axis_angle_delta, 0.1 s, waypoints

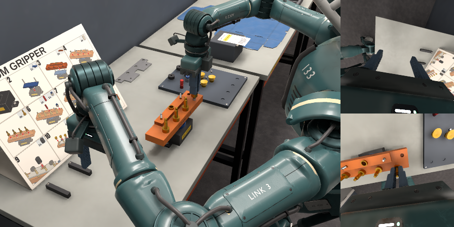R 433 -86 108, 0 0 -100, 0 -100 0, 9. L 435 362 171, 1 1 -100, 100 -2 1, 76. Base. Camera 75 758 699, 37 -71 -60, -89 -46 0

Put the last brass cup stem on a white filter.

right position: -0.1 0.0 -0.9; rotation: -0.55 0.82 -0.13 0.2; gripper: 0.0
left rotation: -0.79 -0.61 0.04 0.3
base: 0.0 0.0 0.0
